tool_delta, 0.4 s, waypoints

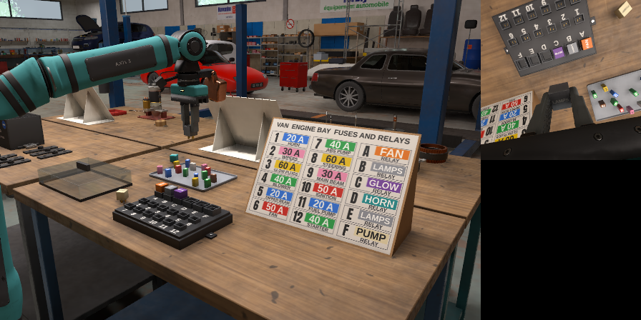R -145 226 1107, 0 100 0, -73 0 69, 27. Base. Camera 483, 0 28 96, 100 1 0

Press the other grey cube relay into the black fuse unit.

R535427631501500492473 B500500500
